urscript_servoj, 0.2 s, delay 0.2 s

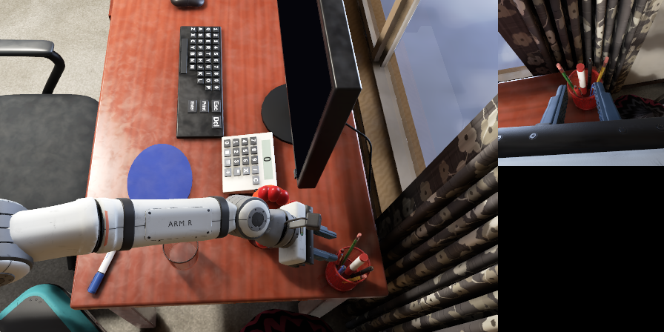R joints 31 48 71 -58 18 69, 743 -480 944, 51 -61 -60, -78 -63 -1, 35. Torso joints 415. Camera 422 -492 1752, 38 27 -89, 67 -74 6
servoj([0.5418, 0.8362, 1.2391, -1.0107, 0.3182, 1.2070])
rq_move(173)
set_torso([0.415])

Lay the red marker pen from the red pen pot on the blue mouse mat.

servoj([0.5410, 0.8522, 1.2317, -1.1078, 0.3012, 1.2965])
